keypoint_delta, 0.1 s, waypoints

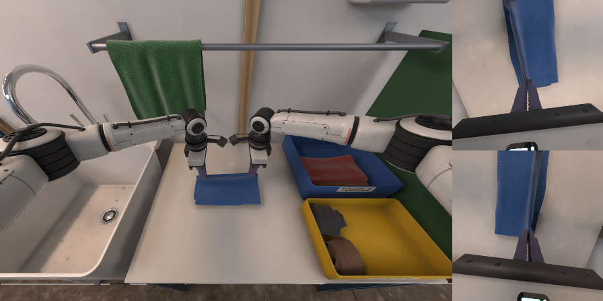R 106 505 371, 0 100 1, 1 -1 100, 5. L -93 505 364, 0 100 2, -1 2 -100, 5. Base. Head 0 45. Camera 1358, 0 71 71, 100 0 0

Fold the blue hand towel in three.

R500515500500500522500497513 L501515500498502511498498520 B500500500 E501500
